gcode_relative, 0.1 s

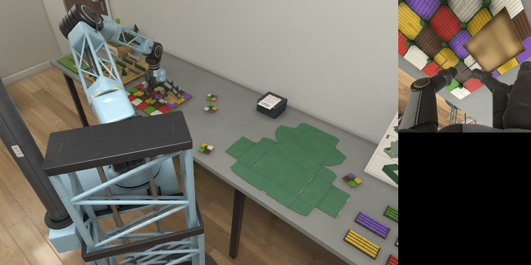R 802 -152 62, -1 0 -100, -19 -98 0, 33, tips 0 -29 176, 30 121 160, 0 27 178, -30 118 162. Base. Camera -589 -61 999, 73 -17 -66, -24 -97 -2

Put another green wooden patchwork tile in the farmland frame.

G91 G1 X-22.6 Y-8.2 Z-0.5 A0.0 B-0.1 C0.3 S33.8
M100 (ring) 0.0 1.0 -0.8
